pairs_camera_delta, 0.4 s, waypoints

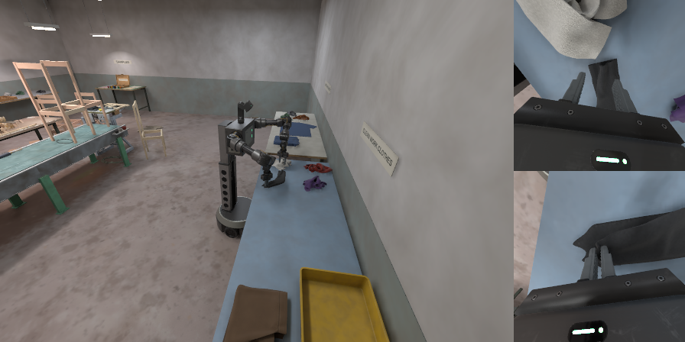R 92 134 2081, -2 86 50, 83 -26 49, 8. L 270 -93 2283, -2 87 50, 82 30 -48, 50. Base. Camera 1180, 2 -86 -50

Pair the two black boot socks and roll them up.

R: position x=+2 y=+1 z=+2 rotation rx=-0.1 ry=+0.0 rz=+0.0 grip=+1 | L: position x=+0 y=+0 z=+0 | base forward=+0 left=+0 turn_left=+0.0
